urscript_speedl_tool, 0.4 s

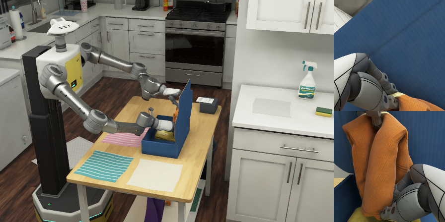R 48 1192 2094, 42 73 53, 88 -19 -43, 0, tips 17 41 136, 25 53 135, 6 50 135, -11 52 132. L 93 1030 2095, 49 86 -13, -83 51 22, 0, tips 17 -40 136, 26 -55 136, 7 -57 137, -11 -51 132. Base. Camera 1245, 0 45 89, 100 0 0

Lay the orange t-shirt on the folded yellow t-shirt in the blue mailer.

speedl(in_tool([-0.042, 0.042, -0.022, -0.03, -0.14, -0.12]), a=5) # right
rq_move(255) # right
set_thumb([0.000, 0.000, 0.000]) # right
set_index([0.000, 0.000, 0.000]) # right
set_middle([0.000, 0.000, 0.000]) # right
set_ring([0.000, 0.000, 0.000]) # right
speedl(in_tool([-0.003, 0.013, 0.007, -0.03, 0.01, 0.00]), a=5) # left
rq_move(255) # left
set_thumb([0.000, 0.000, 0.000]) # left
set_index([0.000, 0.000, 0.000]) # left
set_middle([0.000, 0.000, 0.000]) # left
set_ring([0.000, 0.000, 0.000]) # left
set_base([0.000, 0.000, 0.000])
